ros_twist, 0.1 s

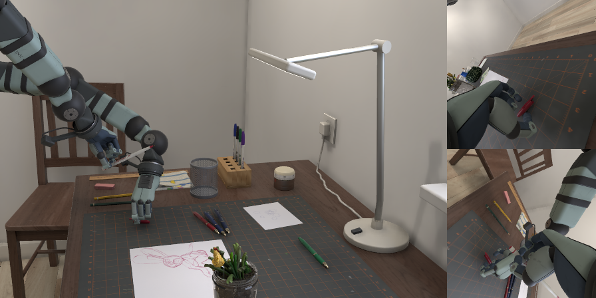R 466 -83 156, 36 -18 -91, 33 94 -6, 0, tips 15 31 89, 16 44 91, 5 38 53, -9 36 47. L 528 -84 10, -2 2 -100, 35 94 1, 16, tips 14 -19 90, 14 -60 91, 5 -36 62, -9 -33 55. Camera 463 -1209 563, 23 92 -31, 97 -24 1

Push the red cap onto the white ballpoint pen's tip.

right_twist: {linear: {x: 0.000, y: 0.000, z: 0.000}, angular: {x: 0.00, y: 0.00, z: 0.00}}
right_gripper: {position: 0.000}
right_thumb: {thumb_x: 0.000, thumb_y: 0.000, thumb_z: 0.000}
right_index: {index_x: 0.000, index_y: 0.000, index_z: 0.000}
right_middle: {middle_x: 0.000, middle_y: 0.000, middle_z: 0.000}
right_ring: {ring_x: 0.000, ring_y: 0.000, ring_z: 0.000}
left_twist: {linear: {x: 0.001, y: -0.002, z: -0.016}, angular: {x: 0.00, y: 0.00, z: 0.00}}
left_gripper: {position: 0.016}
left_thumb: {thumb_x: 0.000, thumb_y: 0.000, thumb_z: 0.000}
left_index: {index_x: 0.000, index_y: 0.000, index_z: 0.000}
left_middle: {middle_x: 0.000, middle_y: 0.000, middle_z: 0.000}
left_ring: {ring_x: 0.000, ring_y: 0.000, ring_z: 0.000}
